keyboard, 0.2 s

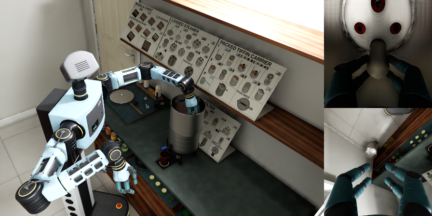R -97 959 658, 28 96 -5, 18 0 98, 30, tips 18 -23 131, 19 23 131, -19 23 131, -19 -24 131. L 242 964 1170, 35 94 -4, 14 -1 99, 34, tips 19 25 131, 19 -25 131, -19 -23 130, -19 23 131. Base. Camera 1317, 3 62 78, 100 -5 0

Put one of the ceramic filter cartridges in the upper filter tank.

R> x1 L> f5 s1 x15
